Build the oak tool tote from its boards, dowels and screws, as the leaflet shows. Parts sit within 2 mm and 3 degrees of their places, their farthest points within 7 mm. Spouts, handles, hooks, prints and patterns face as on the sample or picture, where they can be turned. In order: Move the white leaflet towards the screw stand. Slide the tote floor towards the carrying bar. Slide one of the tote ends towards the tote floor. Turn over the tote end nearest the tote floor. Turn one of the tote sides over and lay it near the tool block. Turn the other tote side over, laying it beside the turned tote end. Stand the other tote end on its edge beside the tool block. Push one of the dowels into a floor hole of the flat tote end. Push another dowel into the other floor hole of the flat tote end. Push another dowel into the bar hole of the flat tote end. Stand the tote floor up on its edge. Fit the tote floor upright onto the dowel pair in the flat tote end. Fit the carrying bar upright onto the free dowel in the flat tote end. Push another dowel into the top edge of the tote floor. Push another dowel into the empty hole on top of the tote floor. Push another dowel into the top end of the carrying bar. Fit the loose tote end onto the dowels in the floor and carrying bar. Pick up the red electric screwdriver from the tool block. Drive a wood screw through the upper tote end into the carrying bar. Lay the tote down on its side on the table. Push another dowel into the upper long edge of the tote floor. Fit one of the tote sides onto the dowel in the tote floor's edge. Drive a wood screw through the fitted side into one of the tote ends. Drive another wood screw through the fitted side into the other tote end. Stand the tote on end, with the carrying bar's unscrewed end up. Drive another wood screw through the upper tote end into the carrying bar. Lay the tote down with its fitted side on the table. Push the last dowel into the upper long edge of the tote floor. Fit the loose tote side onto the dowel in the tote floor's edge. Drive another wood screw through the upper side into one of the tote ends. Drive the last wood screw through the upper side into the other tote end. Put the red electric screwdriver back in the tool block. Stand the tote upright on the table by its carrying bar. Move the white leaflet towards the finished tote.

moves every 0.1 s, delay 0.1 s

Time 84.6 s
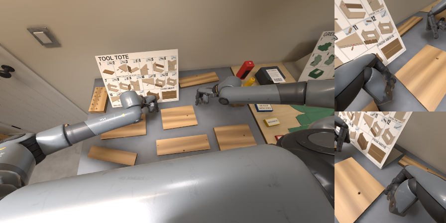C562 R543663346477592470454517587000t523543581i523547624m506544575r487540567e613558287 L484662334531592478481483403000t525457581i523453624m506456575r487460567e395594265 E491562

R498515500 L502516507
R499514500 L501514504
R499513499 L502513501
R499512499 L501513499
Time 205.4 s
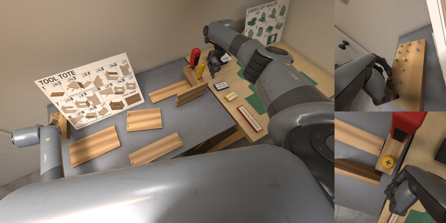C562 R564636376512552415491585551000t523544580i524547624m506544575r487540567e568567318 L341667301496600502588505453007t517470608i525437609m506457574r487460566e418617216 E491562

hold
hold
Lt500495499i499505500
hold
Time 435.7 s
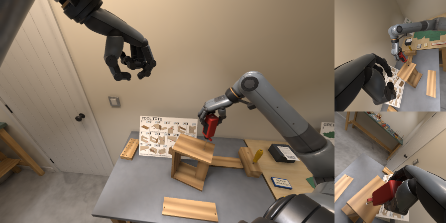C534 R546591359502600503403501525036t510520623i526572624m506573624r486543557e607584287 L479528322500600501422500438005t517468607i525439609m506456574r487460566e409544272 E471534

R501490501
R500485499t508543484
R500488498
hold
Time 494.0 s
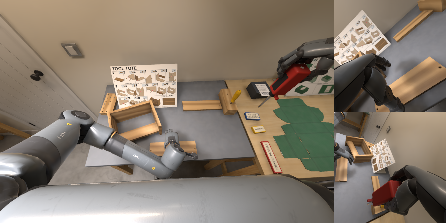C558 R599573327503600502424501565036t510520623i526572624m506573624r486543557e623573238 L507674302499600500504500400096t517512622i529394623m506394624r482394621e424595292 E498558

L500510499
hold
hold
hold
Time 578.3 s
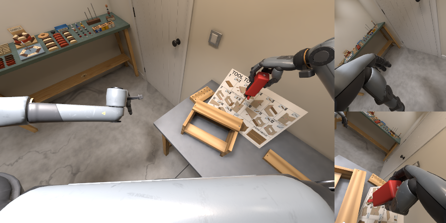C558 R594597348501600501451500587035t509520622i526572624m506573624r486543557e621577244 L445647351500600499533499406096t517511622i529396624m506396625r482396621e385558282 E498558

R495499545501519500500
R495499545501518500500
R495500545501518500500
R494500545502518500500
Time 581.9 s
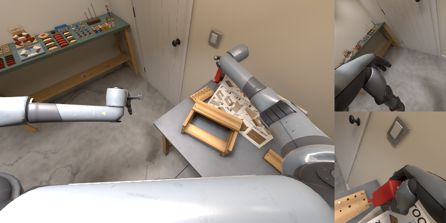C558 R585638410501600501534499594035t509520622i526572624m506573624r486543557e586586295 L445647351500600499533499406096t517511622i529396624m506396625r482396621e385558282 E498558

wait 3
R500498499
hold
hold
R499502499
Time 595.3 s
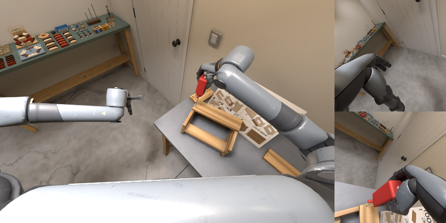C558 R542613360499600502470498595035t508520622i526571624m506572624r486543556e607590270 L446647352500600500533500406096t517511622i529396624m506396625r482396621e386558283 E498558

hold
R501509500
hold
R501509500
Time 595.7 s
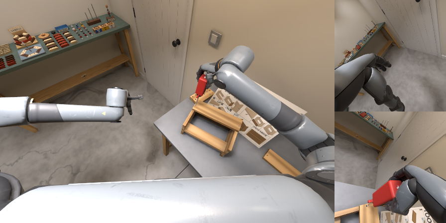C558 R542613360499600502469498595035t508520622i526571624m506572624r486543556e607590270 L446647352500600500533500406096t517511622i529396624m506396625r482396621e386558283 E498558

hold
hold
R501509500
hold
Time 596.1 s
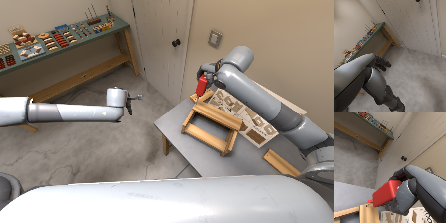C558 R542613360499600502469498595035t508520622i526571624m506572624r486543556e607590270 L446647352500600500533500406096t517511622i529396624m506396625r482396621e386558283 E498558

hold
R501509501
R501511501
R501512500
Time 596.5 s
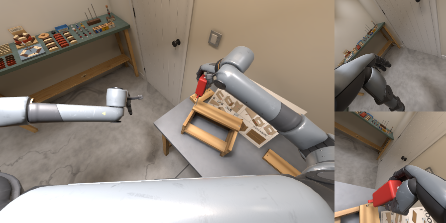C558 R542613360499600502469498595035t508520622i526571624m506572624r486543556e607590270 L446647352500600500533500406096t517511622i529396624m506396625r482396621e386558283 E498558

R501513500
hold
R502514501t513542484m500480493
hold
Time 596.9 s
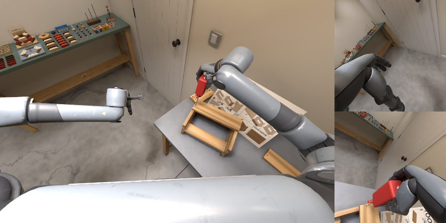C558 R542613360499600502469498595035t508520622i526571624m506572624r486543556e607590271 L446647352500600500533500406096t517511622i529396624m506396625r482396621e386558284 E498558

hold
R501514500
R501514500
R501514500
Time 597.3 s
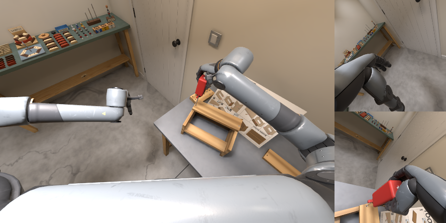C558 R542614360499600502469498595035t509520622i526571624m506572624r486543556e607590270 L446647352500600500533500406096t517511622i529396624m506396625r482396621e386558284 E498558

hold
R501514501
hold
R502514500
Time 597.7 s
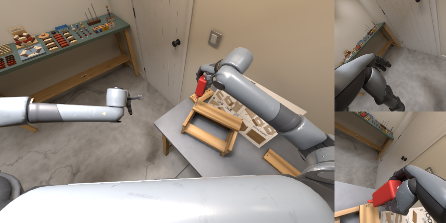C558 R542614360499600502469498595035t508520622i526571624m506572624r486543556e607590270 L446647352500600500533500406096t517511622i529396624m506396625r482396621e386558284 E498558

R502514500
hold
R501514501
R501515501
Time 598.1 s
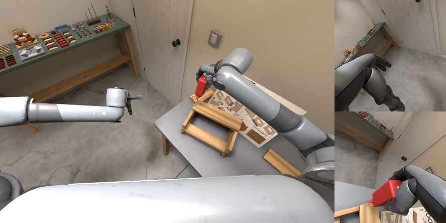C558 R542614360499600502469498595035t508520622i526571624m506572624r486543556e607590270 L446647352500600500533500406096t517511622i529396624m506396625r482396621e386558284 E498558

hold
hold
hold
hold
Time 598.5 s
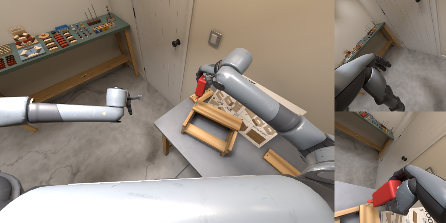C558 R542614361499600502469498595035t508520622i526571624m506572624r486543556e607591271 L446647352500600500533500406096t517511622i529396624m506396625r482396621e386558284 E498558

R502514500
hold
hold
hold
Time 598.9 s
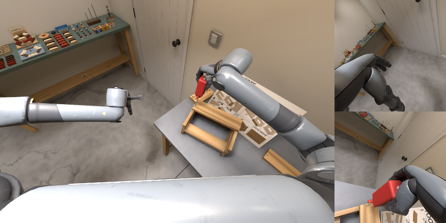C558 R542615360499600502469498595035t508520622i526571624m506572624r486543556e607591270 L446647352500600500533500406096t517511622i529396624m506396625r482396621e386558284 E498558

R501514501
hold
R502514500
R502515500
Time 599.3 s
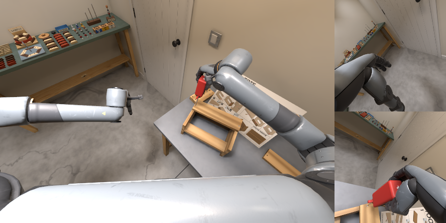C558 R542615360499600502469498595035t508520622i526571624m506572624r486543556e607591270 L446647352500600500533500406096t517511622i529396624m506396625r482396621e386558284 E498558

hold
hold
hold
hold
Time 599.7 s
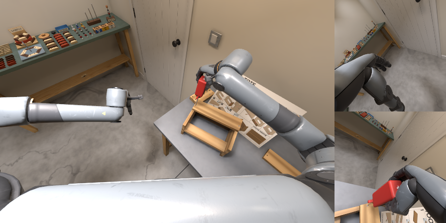C558 R542615360499600502469498595035t508520622i526571624m506572624r486543556e607591270 L446647352500600500533500406096t517511622i529396624m506396625r482396621e386558284 E498558

hold
hold
hold
hold
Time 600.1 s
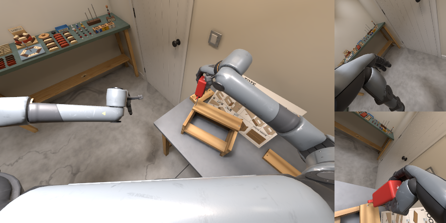C558 R542615360499600502469498595035t508520622i526571624m506572624r486543556e607591270 L446647352500600500533500406096t517511622i529396624m506396625r482396621e386558284 E498558

R502515501
hold
hold
hold
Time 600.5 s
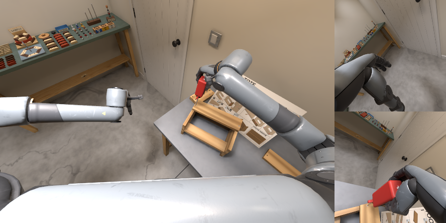C558 R542615360499600502469498595035t508520622i526571624m506572624r486543556e607591270 L446647352500600500533500406096t517511622i529396624m506396625r482396621e386558284 E498558

hold
hold
R501515500
hold
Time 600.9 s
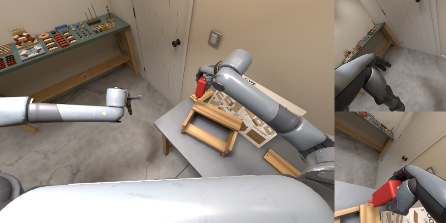C558 R542615360499600502469498595035t508520622i526571624m506572624r486543556e607591270 L446647352500600500533500406096t517511622i529396624m506396625r482396621e386558284 E498558

hold
hold
R502514501
hold
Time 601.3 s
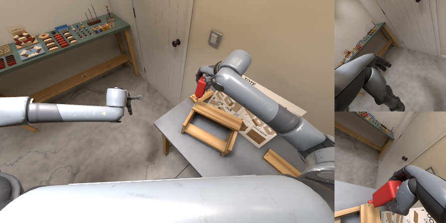C558 R541616360499600502468498595035t508519622i526571624m506571624r486543556e607591270 L446647352500600500533500406096t517511622i529396624m506396625r482396621e386558284 E498558

hold
R503515501
hold
hold
R502515501
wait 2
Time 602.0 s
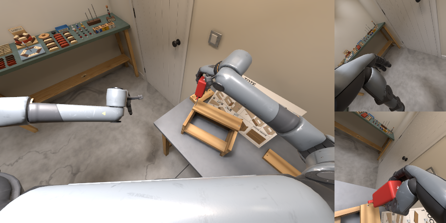C558 R541616360499600502468498595035t508519622i526571624m506571624r486543556e607591270 L446647352500600500533500406096t517511622i529396624m506396625r482396621e386558284 E498558

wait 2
R502511501
R502507501
R502503501
R502498500
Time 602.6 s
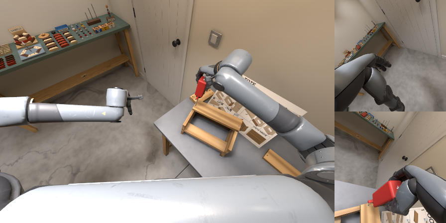C558 R542615360499600502469498595035t508520622i526571624m506572624r486543556e607591269 L446647352500600500533500406096t517511622i529396624m506396625r482396621e386558283 E498558

R501492499
R500487499
R499488499
Rt508543484
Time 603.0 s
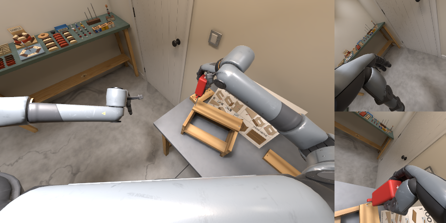C558 R542612359499600501470499595035t511520622i526572625m506572624r486543557e607590269 L445647351500600499533499406096t517511622i529396624m506396625r482396621e385558282 E498558

hold
hold
hold
hold
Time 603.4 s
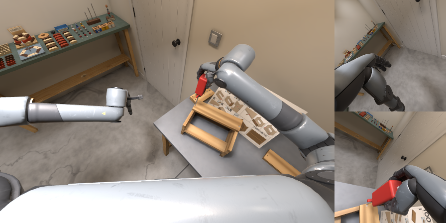C558 R542612359499600501470499595035t510520622i526572625m506572624r486543557e607590270 L445647351500600499533499406096t517511622i529396624m506396625r482396621e385558282 E498558

hold
hold
hold
Rt508542485
hold
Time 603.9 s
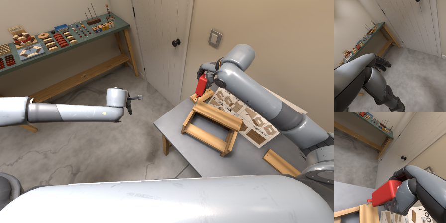C558 R542612359499600501470499595035t510520622i526572625m506572624r486543557e607590270 L445647351500600500533499406096t517511622i529396624m506396625r482396621e386558283 E498558

hold
hold
hold
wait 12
Rt508542485
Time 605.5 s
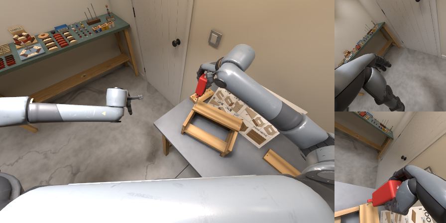C558 R542612359499600501470499595035t509520622i526572625m506572624r486543557e607590270 L445647351500600499533499406096t517511622i529396624m506396625r482396621e385558282 E498558

hold
R500497499
R499489499501499500500
R498481499502498500500
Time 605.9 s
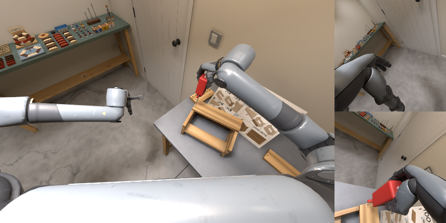C558 R542611359499600501470499595035t508520622i526571625m506572624r486543557e607590270 L445647351500600499533499406096t517511622i529396624m506396625r482396621e385558282 E498558

R498485499
hold
hold
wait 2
B500500494
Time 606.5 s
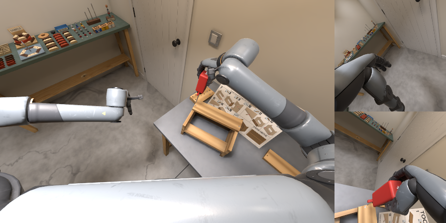C558 R541607359499600502468497595035t508520622i526571625m506572624r486543557e607588271 L445647351500600499533499406096t517511622i529396624m506396625r482396621e385558282 E498558

B500500484
B500500472
R502499499 L502499500 B500500461
R503499499 B500500452
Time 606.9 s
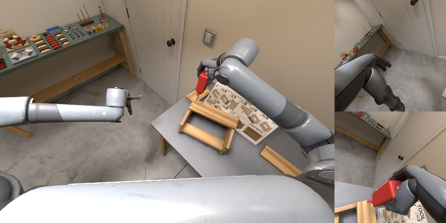C558 R541607359499600502468497595035t508520622i526571625m506572624r486543557e607588273 L446647351501600500533499406096t517511622i529396624m506396625r482396621e385558281 E498558

R503499499 B500500443
L502500500 B500500436
B500500430
B500500426
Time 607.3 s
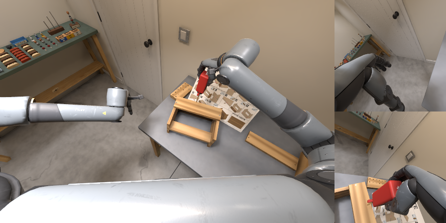C558 R541607359499600502468497595035t508520622i526571625m506572624r486543557e606588273 L446647352500600499533499406096t517511622i529396624m506396625r482396621e384558280 E498558

R501498499 B500500422
B500500418
B500500417
Rt508541485m500480491 B500500419
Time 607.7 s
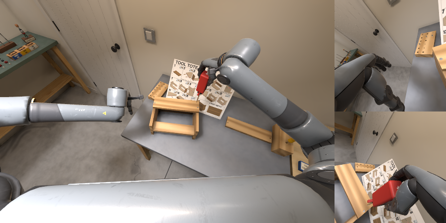C558 R542607359499600502468497595035t508520622i526571625m506572624r486543557e606588274 L446647352500600499533499406096t517511622i529396624m506396625r482396621e384559279 E498558

B500500421
B500500424
B500500429
B500500437
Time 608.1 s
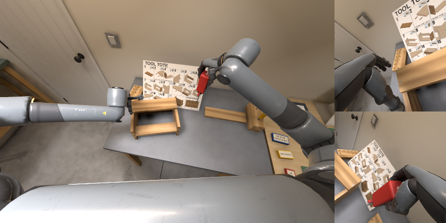C558 R542607359499600502468497595035t508520622i526571624m506572624r486543557e606588273 L446647352500600499533499406096t517511622i529396624m506396625r482396621e384559280 E498558

R499499499 B500500444
B500500453
R498499499 B500500462
L498500499 B500500472
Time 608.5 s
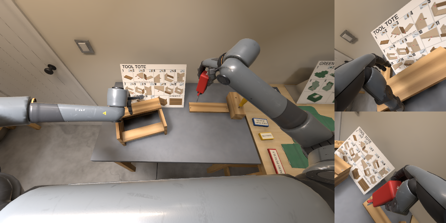C558 R542607359499600502468497595035t507520622i526571624m506572624r486543557e607588272 L446647352500600499533499406096t517511622i529396624m506396625r482396621e385559281 E498558

B500500483
R497498500 L497500498 B499500493
B490500499
B475500501
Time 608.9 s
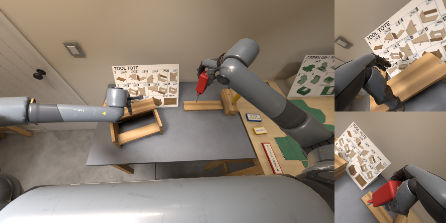C558 R541607359499600502468497595035t507520622i526571624m506572624r486543557e607588271 L445647351500600499533499406096t517511622i529396624m506396625r482396621e385558282 E498558

B462500501
B460500500
B467500500
B482500500
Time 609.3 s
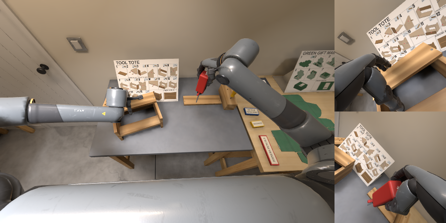C558 R541607359499600502468497595035t507520622i526571624m506572624r486543557e607588273 L445647351500600499533499406096t517511622i529396624m506396625r482396621e385558285 E498558

hold
hold
L499506512
hold
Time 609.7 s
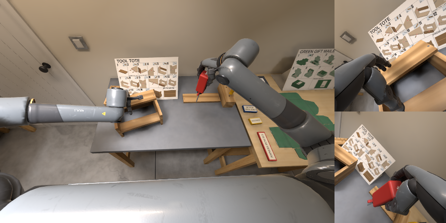C558 R541607359499600502469498595035t507520622i526571624m506572624r486543557e608588269 L445648351500600499533499406096t517511622i529396624m506396625r482396621e386558281 E498558

hold
hold
hold
hold
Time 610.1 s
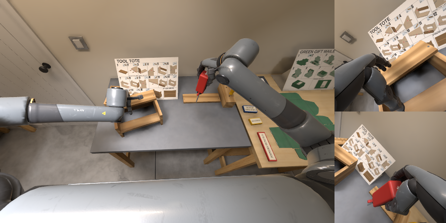C558 R541606360499600503468497595035t507520622i526571624m506572624r486543557e607588273 L445647352500600500533500406096t517511622i529396624m506396625r482396621e385559284 E498558

hold
hold
hold
hold
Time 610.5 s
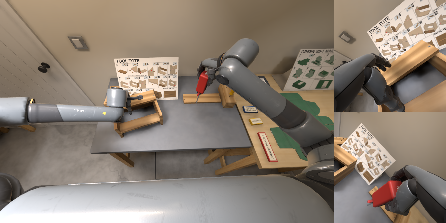C558 R541607359499600502468498595035t507520622i526571624m506572624r486543557e608588269 L445648351500600499533499406096t517511622i529396624m506396625r482396621e386558281 E498558

hold
L494486505500504500500t500492501i499506501m500502500r500503500
L488473515500508500500t500487501i499511501m500508500r501509500
L483462522500511500500t500485501i499514501m500511500r501512500
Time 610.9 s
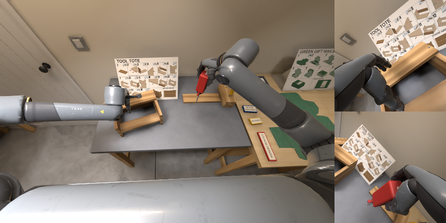C558 R541607359499600503468497595035t507520622i526571624m506572624r486543557e607588271 L444643354500600500529500404091t517506623i528400625m506397625r482398621e385557282 E498558

L481457522500513500500t500487500i499512500m500512500r501512500
L479452523500514499500t500486500i499511500m500512500r501512500e491467486
L479452522500514499500t500492500i499510500m500512500r501512500e495469489
L479454521500516500500t500493500i500504500m500512500r501511500
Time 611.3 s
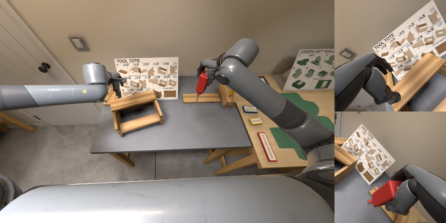C558 R541607359499600502468497595035t507520622i526571624m506572624r486543557e608588271 L436625363501600500510499401057t517488624i527416625m506413625r484414621e381545277 E498558

L481460518500517500500i500505500m500505500r500505500
L483472512500518500500t500502500i500501500r500503500
L486483505500519500500t500493499i500506499m500502499
L488493498500520500500t500499500i500502500m500503500
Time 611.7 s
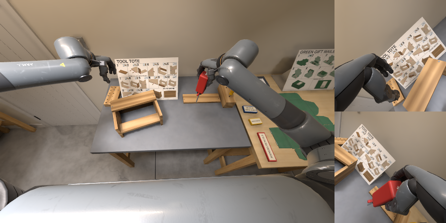C558 R541608359499600502468497595035t507520622i526571624m506572624r486543557e607588271 L428611370501600499485499401048t517485624i526421625m506420625r485422621e379536272 E498558

L490497495500520500500t500494500i500504500m500503500
L491500493500520501500t500502500i500499500m500501500
L491500494500520501500t500502500
L491500495500519500500
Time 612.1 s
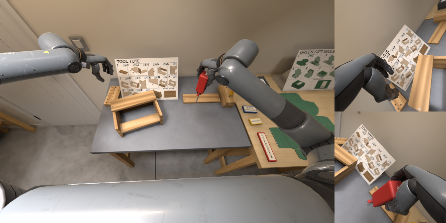C558 R541607359499600503468497595035t507520622i526571624m506572624r486543557e607589271 L424610368500600499456500410042t517482623i526424625m506423624r485422621e378534269 E498558

L492500494500519500500
L492503492500520500500
L493508489500520500500
L497521484499519500500
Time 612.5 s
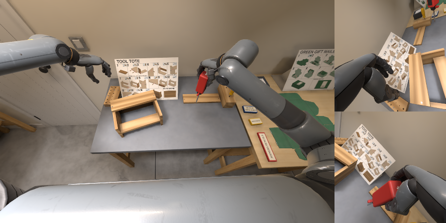C558 R541608359499600502468497595035t507520622i526571624m506572624r486543557e607588271 L420611365500600500433500426044t517483623i526423625m506423624r485422621e378534268 E498558

L501534478499518500500
L504544474500516500500e499512501
L505548473500514501500e500512503
L506549473500512501500
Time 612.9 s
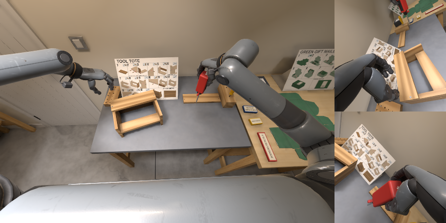C558 R541607359499600502468497595035t507520622i526571624m506572624r486543557e607588271 L421626356500600500417500445044t517483623i526423625m506423624r485422621e377538269 E498558

L506549473500512500500
L506549473500512500500
L506546474500511500500
L505538478500509500500
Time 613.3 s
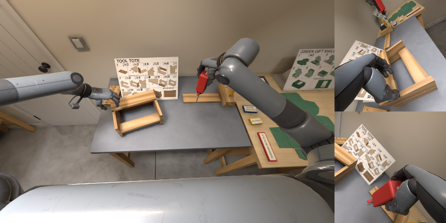C558 R541607359499600503468497595035t507520622i526571624m506572624r486543557e607588271 L424646345500600499408500461044t517483623i526423625m506423624r485422621e377546270 E498558

L504528484500507500500e502511504
L502515491e502504504
Le500502500
hold
